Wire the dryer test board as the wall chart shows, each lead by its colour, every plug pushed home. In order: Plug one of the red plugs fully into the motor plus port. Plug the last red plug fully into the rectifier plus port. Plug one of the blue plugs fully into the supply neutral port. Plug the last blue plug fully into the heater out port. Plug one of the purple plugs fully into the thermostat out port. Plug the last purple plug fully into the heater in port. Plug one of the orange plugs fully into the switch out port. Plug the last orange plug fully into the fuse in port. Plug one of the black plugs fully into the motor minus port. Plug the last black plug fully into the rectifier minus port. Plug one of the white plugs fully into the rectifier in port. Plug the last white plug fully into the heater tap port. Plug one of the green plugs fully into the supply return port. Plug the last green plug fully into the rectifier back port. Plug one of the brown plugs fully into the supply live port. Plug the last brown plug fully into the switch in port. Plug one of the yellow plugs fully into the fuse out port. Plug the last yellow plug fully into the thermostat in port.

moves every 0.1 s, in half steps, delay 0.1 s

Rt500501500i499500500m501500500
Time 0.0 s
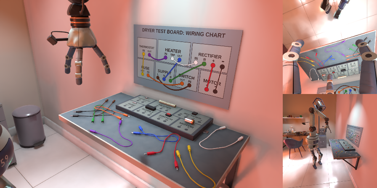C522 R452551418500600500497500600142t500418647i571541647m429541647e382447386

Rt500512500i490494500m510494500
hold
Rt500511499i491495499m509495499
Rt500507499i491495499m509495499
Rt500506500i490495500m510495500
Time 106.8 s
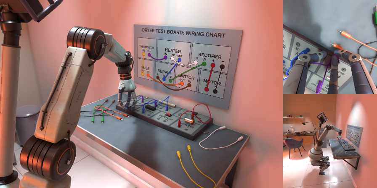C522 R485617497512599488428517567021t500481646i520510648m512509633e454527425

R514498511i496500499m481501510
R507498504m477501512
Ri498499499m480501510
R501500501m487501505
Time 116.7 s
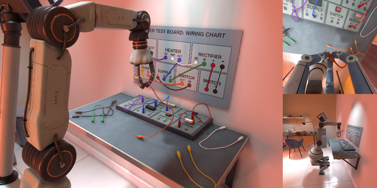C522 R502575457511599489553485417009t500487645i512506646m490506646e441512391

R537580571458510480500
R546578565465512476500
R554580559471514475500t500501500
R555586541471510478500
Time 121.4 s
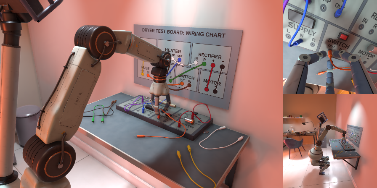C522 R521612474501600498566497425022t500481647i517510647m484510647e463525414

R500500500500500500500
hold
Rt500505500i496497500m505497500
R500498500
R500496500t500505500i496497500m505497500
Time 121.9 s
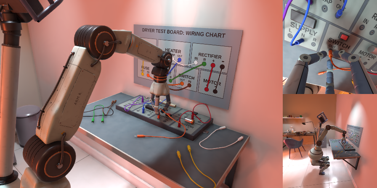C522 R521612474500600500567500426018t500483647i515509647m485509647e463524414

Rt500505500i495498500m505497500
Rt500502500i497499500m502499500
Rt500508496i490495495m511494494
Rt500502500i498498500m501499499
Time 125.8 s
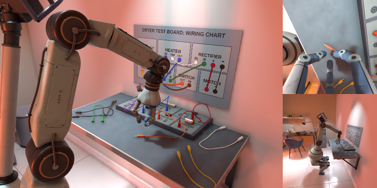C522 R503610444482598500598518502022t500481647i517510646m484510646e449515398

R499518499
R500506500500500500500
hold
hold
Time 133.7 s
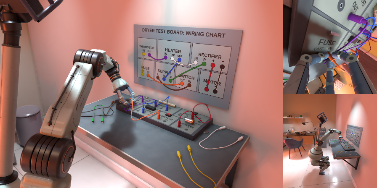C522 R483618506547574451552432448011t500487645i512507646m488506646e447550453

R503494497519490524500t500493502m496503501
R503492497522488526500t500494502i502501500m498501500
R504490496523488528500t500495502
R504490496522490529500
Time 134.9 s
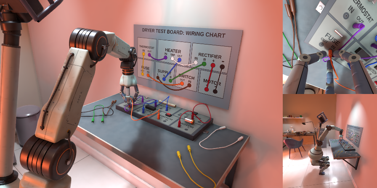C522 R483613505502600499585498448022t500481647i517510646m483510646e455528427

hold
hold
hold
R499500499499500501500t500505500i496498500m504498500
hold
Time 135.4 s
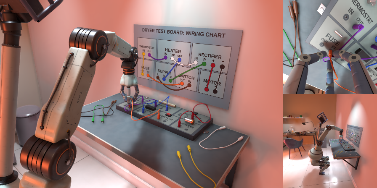C522 R483612505500600500585500448022t500482647i517510646m483510646e455528426

Rt500505500i496498500m504498500
Rt500505500i496498500m504497500
Ri496498500m504497500
Ri496498500m504498500
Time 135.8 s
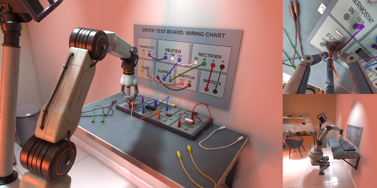C522 R483612505500600500585500448010t500488647i512507647m488507647e456528426

R500504500t500506497i492495496m508496496
R500510500t500501500i498499500m502499500
R500514500
R500516500m500501500
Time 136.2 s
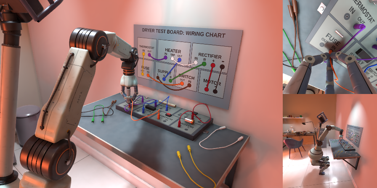C522 R483613505500600500585500448003t500491646i509505646m491505646e456528426

R500518500t500504498i495497497m505497497
R499520499t500506497i493496497m507496496
R499522499i494497497
R499522499
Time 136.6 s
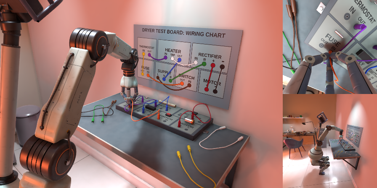C522 R484614505500600501585500448002t500491646i509504645m491504645e456528426

R499524499
R499522499t500504498i494497498
R499510499t500501499i497499499m503499499
R497498500t500494500i503502501m497503500
R497494500t500490500i507504501m493505501
R499494499t500490501i507505501m492505501
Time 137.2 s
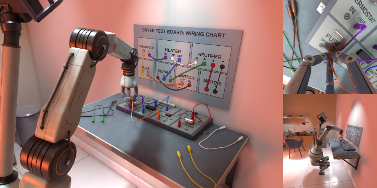C522 R483614505500600500585500448004t500490646i510505645m491505646e456528426

R500494500t500494501
R500496500i503502501m497502501
R500498500i501500500
hold
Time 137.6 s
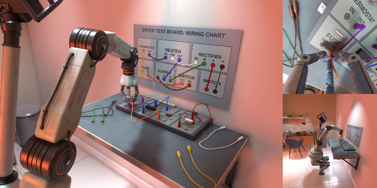C522 R483613505500600500585500448021t500481647i516510646m484509647e456528426

hold
R500496500
R500488500
R500474500
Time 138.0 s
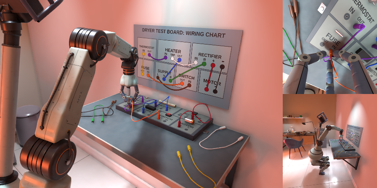C522 R483612505500600500585500448022t500481647i516509646m483510647e455528426

R497458500500498500500
R480438498501498501500
R457428496502496504500
R425450489503492506500
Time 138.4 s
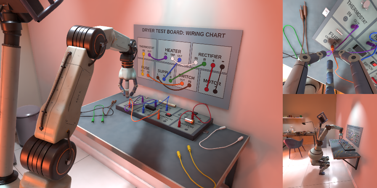C522 R482603505499600500586501449022t500481647i516509646m483510647e454526424

R401480486502490507500
R388496485503488508500
R386502486505488510500
R388506485505490510500
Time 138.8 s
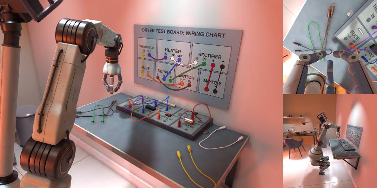C522 R458596502494600503590507456022t500481647i516509646m483510647e449521416

R386510483503490511500
R388516485503488511500
R392528486505488510500
R406546488503490508500
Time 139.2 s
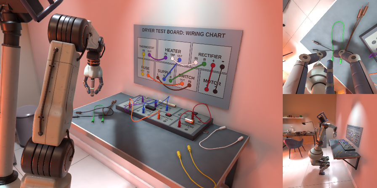C522 R436598499488599505592513463022t500481647i516509646m483510647e445518411

R429560491503492508500
R456560494502494507500
R479548499
R492532500
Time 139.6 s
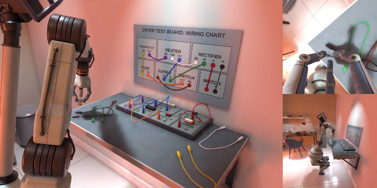C522 R420610497483598506593518470022t500481647i516509646m483510647e443518413

R497516500
R500506500
hold
hold
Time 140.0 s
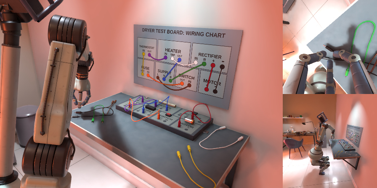C522 R419614497482598506593519470022t500481647i516509646m483510647e443519414

R499506501500498500500t500501499m501499499
R496514502t500504498i495498498m506497497
R492526503500496500500t500501500i500501500m501499500
R490534502500492500500t500503500i496498499m504498499
R492534500500494500500t500505498i494496497m506496497
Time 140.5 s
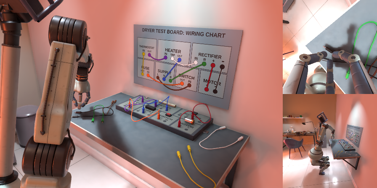C522 R418618497482598505594519472016t500483645i514508645m487508645e442520416

R494528500t500508497i490494496m510494495
R499520501t500498501i502501502m497501502
R500514500i505503503
R500512500m493504504
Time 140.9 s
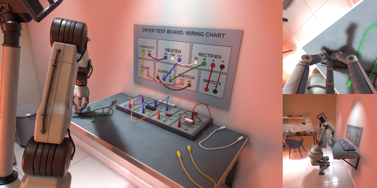C522 R417624497482598505595519474004t500489644i508505643m492504643e442521419

R499512501
R497512500500500500500t500498501
R497512500500500503500t500497502
R497508500500500506500
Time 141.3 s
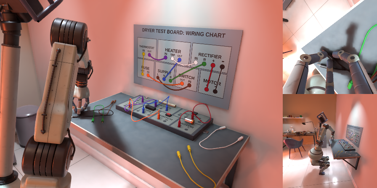C522 R416625498481598505595520474016t500484646i514508646m486508647e442521420

R497508500500500506500
R497508500502500504500
R497508500500500503500t500496503
R497508500500500503500t500495503
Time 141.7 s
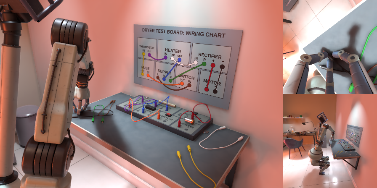C522 R416625498477597507594524475016t500485645i514508646m486508647e442521420

Rt500495502i496498500m505498500
R500508500502500504500t500496501
R499508501502500507500t500497501i496498500m505497500
R497508500502500510500t500498501i499499499m502499499
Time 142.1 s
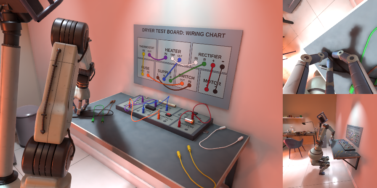C522 R415625498475597507593526475014t500486645i513508647m487507647e443521419

R497510500502500513500t500503499i495497497m505497497
Rt500506498i492496496m508496496
Rt500506498i491496496m508495496
R496508502501500501500t500506497i491495495m509495495
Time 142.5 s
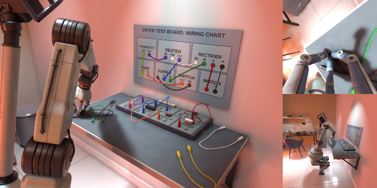C522 R415625498467594509591534475012t500485645i512506646m489506646e444521419

Rt500506498i490495495m510494495
hold
R499506501
R499502501
R499494501
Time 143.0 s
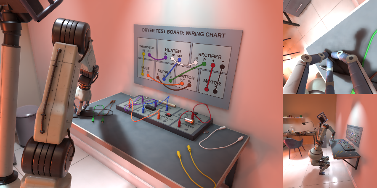C522 R415625498467594509591535475010t500487645i512506646m489506646e444521419

R500474500
R504452498501500499500
R520424491510502498500t500505497
R532404486518506498500
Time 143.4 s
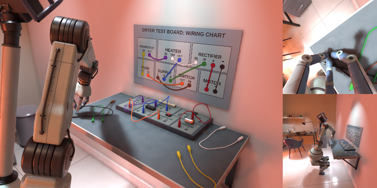C522 R415620498467594510591534476009t500487645i512505646m489505646e444520416

R543396480527510495500
R548394479532512492500m510496495
R549394477537514490500
R548394479542514490500
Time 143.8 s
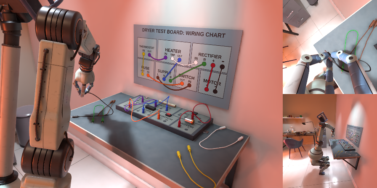C522 R426595494473590534590536476009t500488644i512505646m489505646e445513394

R545396479544514489500t500504498i490496495
R542396479546516489500
R542396479548516490500
R542394479548514490500
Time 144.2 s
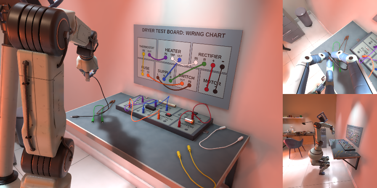C522 R435574491483577561590537478009t500488644i512505646m489505646e444513367

R543394480544514489500
R548394479539514490500i490497495m511496494
R556404467531518491500
R564420456522522488500
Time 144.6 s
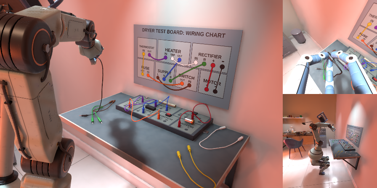C522 R445550487496554584591537481009t500488644i512506646m489505646e441517347

R578444441512526487500
R586466430504532487500
R588484424498536487500
R590492423494538489500
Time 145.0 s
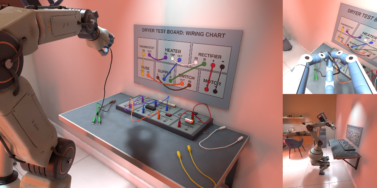C522 R461536474517543588589532467009t500488644i511506646m489505646e431521335

R588498421488542489500m511497494
R591500421488544489500
R591502421486544489500
R587508423483546492500i489497495
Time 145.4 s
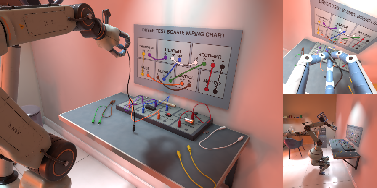C522 R484535455549546574575521438009t500488644i511506646m489506646e412524334

R590512423480548495500
R591516424479546496500
R590528425476546502500
R583540430473544508500
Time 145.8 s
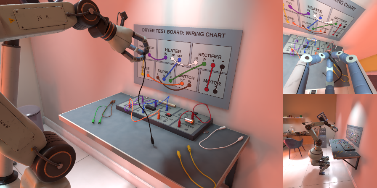C522 R503538438571552547551508414009t500488644i511506646m489506646e398522347

R569556444471534514500
R550568465469526521500
R534572485471516525500
R523568502474510525500
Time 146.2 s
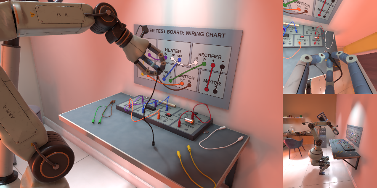C522 R516551427571568517530493405009t500488644i511506646m489506646e401517362

R522566518472508526500
R531566529470508529500
R539570543465508531500
R542572551463508531500
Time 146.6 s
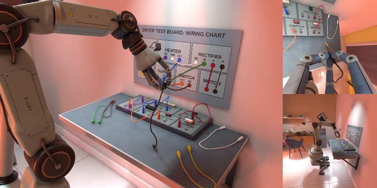C522 R521565431556583497527478406009t500488644i511506646m489506646e418512372

R545572554463510525500
R545570554464512521500
R547572555464512518500
R554572554466514515500
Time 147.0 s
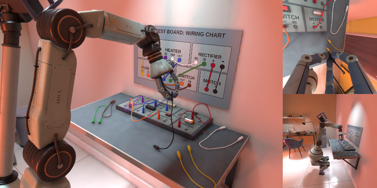C522 R530581442538587469526457413009t500488644i511506646m489506646e445514396

R561570546471516511500
R568570536472518506500i489496494
R567580522475518506500
R555584508478516506500
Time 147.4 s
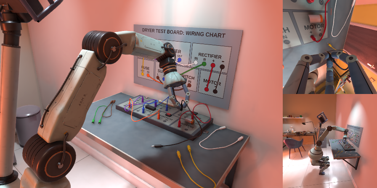C522 R542594450527581448521442421009t500488644i511506646m489506646e468529420

R533572501483512506500m512497495
R514556500489506506500i490495495m511494494
R504536498
R500520500497500503500
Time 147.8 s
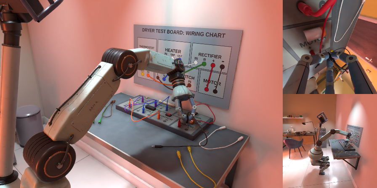C522 R550610451517574435517433428008t500489644i511506646m489506646e480545431

R500508500
R500504500
hold
hold
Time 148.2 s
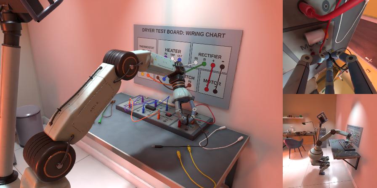C522 R550612451516574434518432428008t500489644i511505646m489505646e481546432

hold
hold
R501504501
R500508503499500501500
R500510503497500503500
